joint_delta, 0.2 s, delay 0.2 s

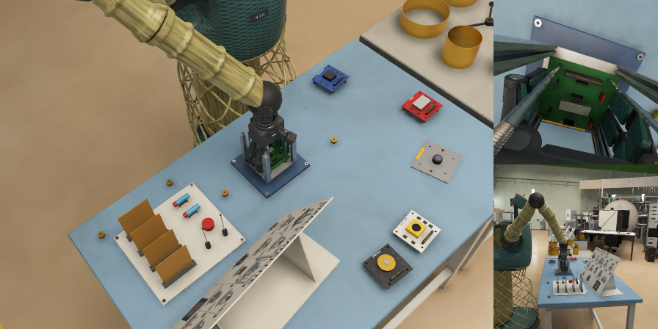R joints 140 29 23 129 -68 -39 53, 567 -192 925, 1 0 -100, 18 -98 0, 83. Torso joints 635. Base. Camera 1290 -559 2056, -53 22 -82, 49 87 -8

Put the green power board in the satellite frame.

R501501500501503501497490 T499 B500500500
